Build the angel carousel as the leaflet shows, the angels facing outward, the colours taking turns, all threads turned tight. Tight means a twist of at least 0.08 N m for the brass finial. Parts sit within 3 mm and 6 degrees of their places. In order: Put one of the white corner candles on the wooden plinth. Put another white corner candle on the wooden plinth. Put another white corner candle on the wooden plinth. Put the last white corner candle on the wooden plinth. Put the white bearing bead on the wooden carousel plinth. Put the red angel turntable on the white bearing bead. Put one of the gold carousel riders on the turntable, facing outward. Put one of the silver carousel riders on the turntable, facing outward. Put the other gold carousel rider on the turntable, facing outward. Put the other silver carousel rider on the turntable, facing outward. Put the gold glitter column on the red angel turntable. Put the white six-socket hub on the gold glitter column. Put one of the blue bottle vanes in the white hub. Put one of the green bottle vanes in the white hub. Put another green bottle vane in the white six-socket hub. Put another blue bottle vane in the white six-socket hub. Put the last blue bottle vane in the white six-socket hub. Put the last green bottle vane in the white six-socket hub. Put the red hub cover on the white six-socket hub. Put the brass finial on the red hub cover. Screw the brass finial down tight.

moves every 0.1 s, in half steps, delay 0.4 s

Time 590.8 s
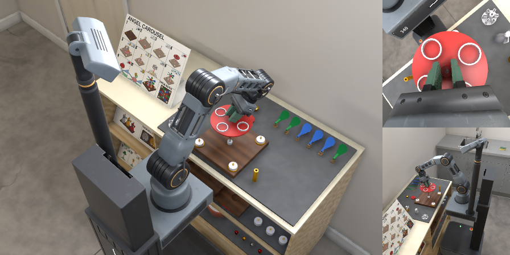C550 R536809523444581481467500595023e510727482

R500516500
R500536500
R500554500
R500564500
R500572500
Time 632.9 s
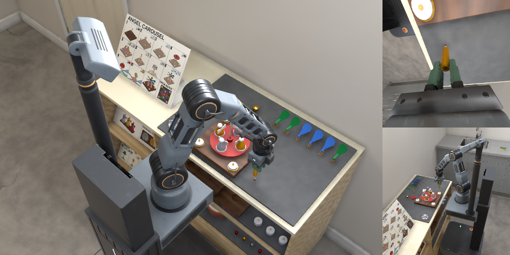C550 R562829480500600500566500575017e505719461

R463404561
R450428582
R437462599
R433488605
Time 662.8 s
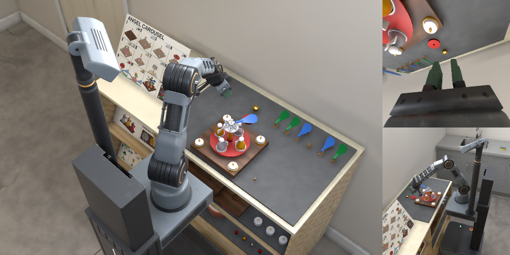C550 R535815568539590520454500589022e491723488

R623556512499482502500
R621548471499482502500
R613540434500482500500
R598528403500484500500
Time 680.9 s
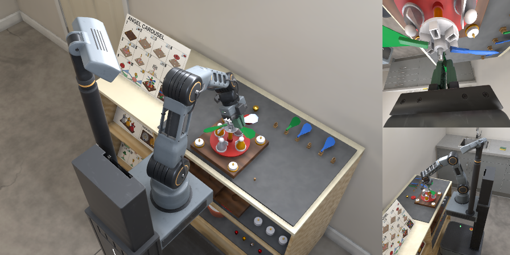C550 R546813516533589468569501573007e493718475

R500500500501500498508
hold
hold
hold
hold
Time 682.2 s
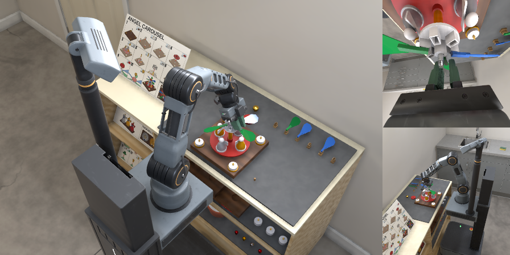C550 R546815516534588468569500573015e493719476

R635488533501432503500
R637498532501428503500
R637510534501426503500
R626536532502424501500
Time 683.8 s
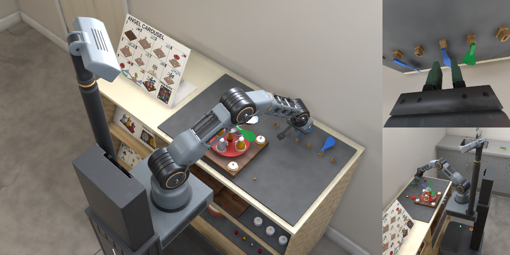C550 R615842535528591529428501569022e537752484

hold
R501508503500498500500
R502516505
R504520506
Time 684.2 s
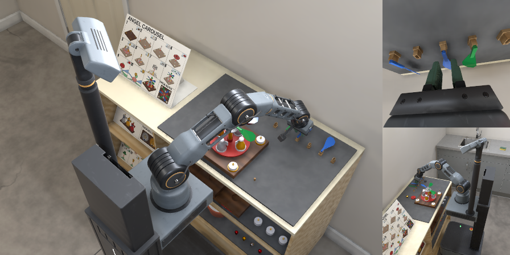C550 R615843535528591529427500569022e538753485

R504516506
R503510503
hold
hold
R500500500500500500484
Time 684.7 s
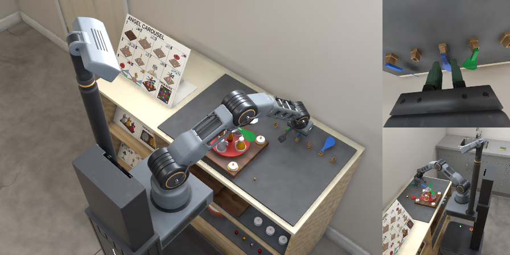C550 R615845536528591530427500568022e539755485

hold
hold
hold
hold
hold
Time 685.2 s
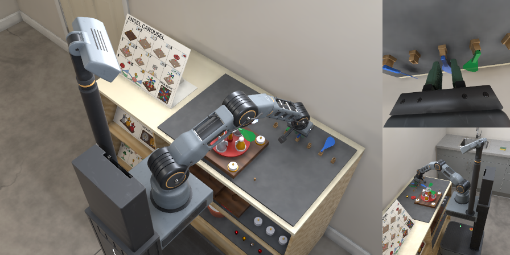C550 R616847536528591530427500568022e540756486

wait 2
R498484499
R498468499
R494456498
R487456502500498500500
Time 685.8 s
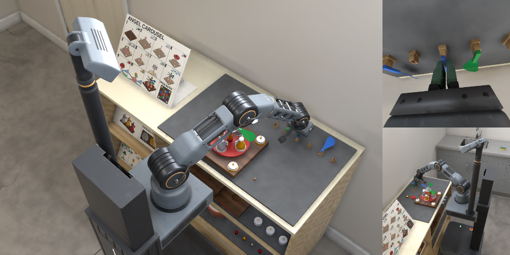C550 R616847536528591530427500568007e540756486

R470458513500486500500
R448464526500472500500
R422464540502460501500
R400464547502450501500
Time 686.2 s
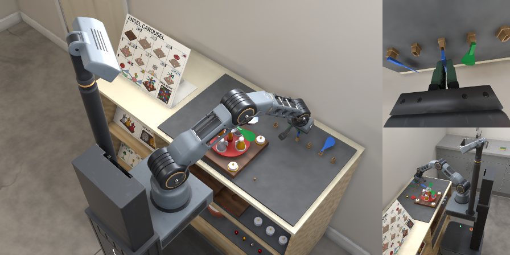C550 R615840536528591530427500568007e538753485

R385462542502444501500
R380460533502442501500
R376458519502442501500
R375456506502444501500
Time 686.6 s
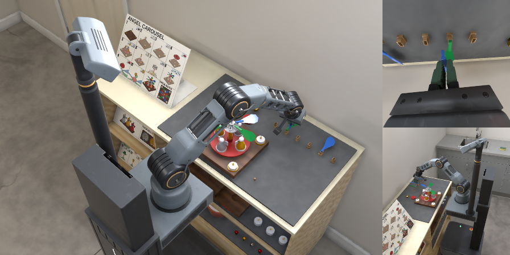C550 R602832542521591536414500550007e532745485

R374456495504444501500
R376456492503444503500
R374456489501442503500
R375456487501442503500
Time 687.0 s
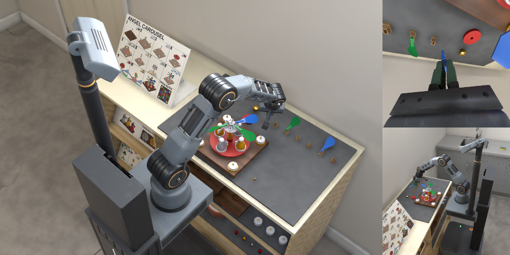C550 R577824548505591542401500512007e521734483

R379458476502440501500
R389462460502440501500
R419470435501444503500
R450482420501452504500
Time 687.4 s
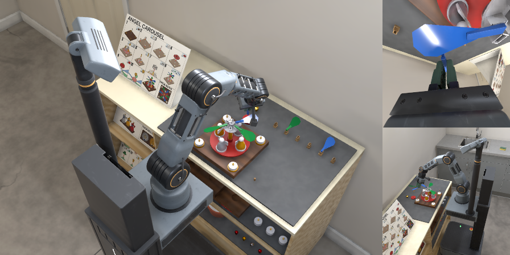C550 R551815546488590542404500472007e508724478

R477498434501466504500
R489508460499478502500
R496510482
R498504493500496500500
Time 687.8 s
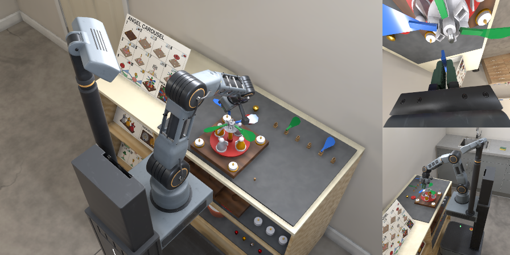C550 R531808536472589535423501436007e496717469

hold
hold
R502500501
hold
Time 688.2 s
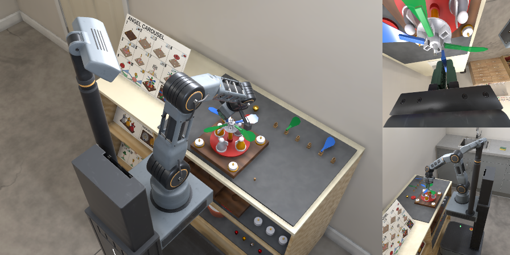C550 R529809528466589531432500426007e494716466

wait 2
R504502512499502502500
R506506524499504502500
R503508520
R499508508
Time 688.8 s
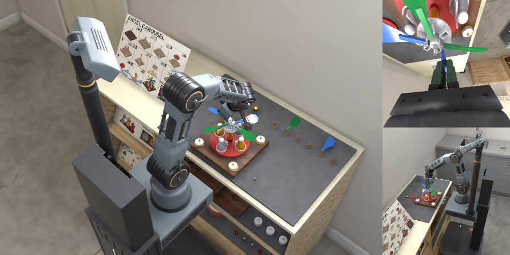C550 R529809528466589531433500426007e494716466

R500506500
R500508500
R500510500
R500512500
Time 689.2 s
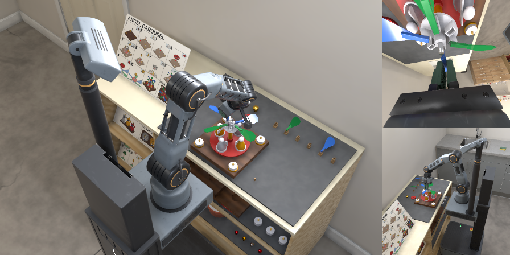C550 R530810531466589531431499427007e496717468

hold
hold
R500500500
hold
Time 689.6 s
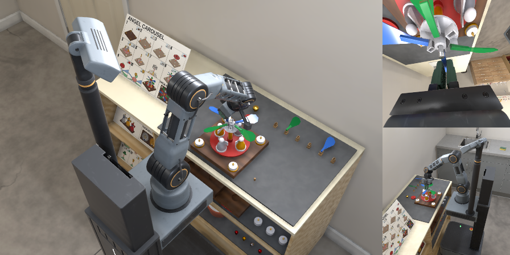C550 R530812531466589532431499427007e497718469

R500502500
R500508500
R500514500
hold
hold
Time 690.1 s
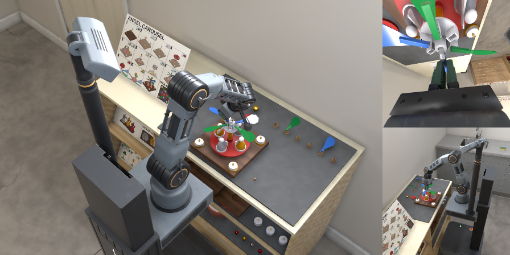C550 R530813531466589532431499427007e497718469

hold
R501500498500500500508
hold
hold
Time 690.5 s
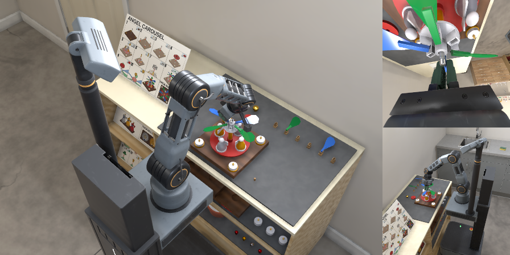C550 R530814532466589532431499427007e498718470

R500500500
hold
hold
R502482501500500500507
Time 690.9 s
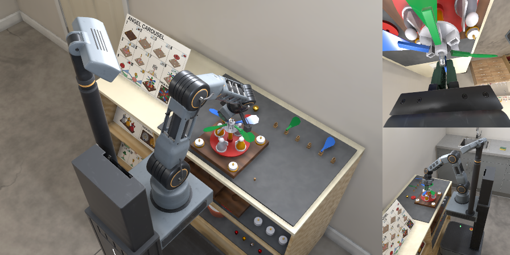C550 R530814531466589532431500427009e498718470

R509460499498504499500
R532436494498520499500
R560428492498534499500
R596448486498542499500
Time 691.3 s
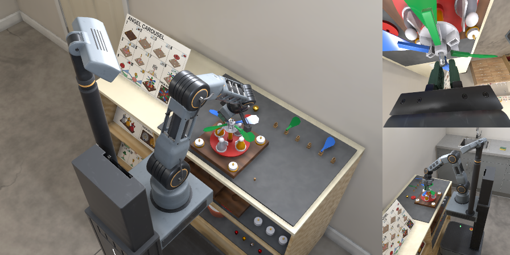C550 R530814531466589532431499427020e498718470

R623476482498546499500
R636496481498548499500
R639500480499548497500
R638502477499546497500
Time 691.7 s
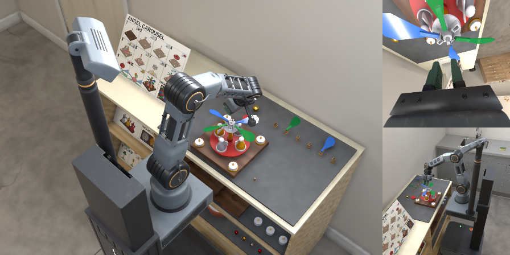C550 R539801530472589536420499440022e495716466

R638504477498548499500
R638510477498548499500
R638520477499550497500
R633540478499552497500
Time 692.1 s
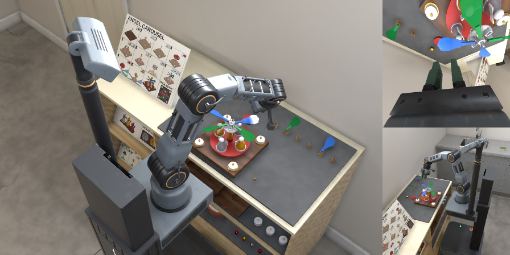C550 R566800526486590542405499470022e505720467

R626558479498552499500
R616578480496552499500
R604592482496550499500
R593602482498550499500
